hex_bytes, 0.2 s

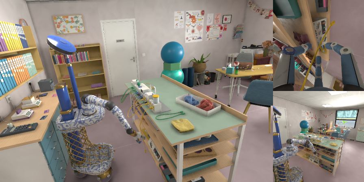R -30 1108 1352, 46 79 42, -87 31 37, 44, tips 0 -30 147, 26 15 147, -26 15 147. Base. Camera 1660, -3 36 93, 100 8 0

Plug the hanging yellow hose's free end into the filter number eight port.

88484E8C3800800800AFF800800800800800800800800800800800800
